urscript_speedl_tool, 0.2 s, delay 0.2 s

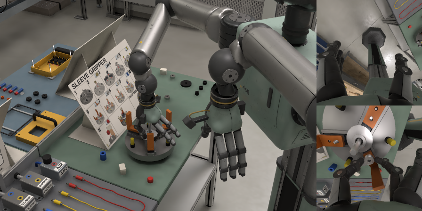R -38 1017 1209, 4 100 -1, 94 -4 -34, 24, tips 0 -22 145, 23 103 129, 0 20 147, -23 100 132. L 139 679 751, 0 100 0, -34 0 94, 126, tips 0 76 145, 23 -74 147, 0 -74 147, -23 -74 147. Base. Camera 1119, 0 59 81, 100 1 0

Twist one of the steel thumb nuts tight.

speedl(in_tool([-0.001, -0.002, -0.001, 0.00, 0.06, -1.73]), a=5) # right
rq_move(212) # right
set_thumb([0.000, 0.042, -0.005]) # right
set_index([0.000, -0.005, 0.004]) # right
set_middle([0.000, -0.037, -0.005]) # right
set_ring([0.000, 0.005, -0.005]) # right
speedl(in_tool([0.000, 0.000, 0.000, 0.00, 0.00, 0.00]), a=5) # left
rq_move(0) # left
set_thumb([0.000, 0.000, 0.000]) # left
set_index([0.000, 0.000, 0.000]) # left
set_middle([0.000, 0.000, 0.000]) # left
set_ring([0.000, 0.000, 0.000]) # left
set_base([0.000, 0.000, 0.00])
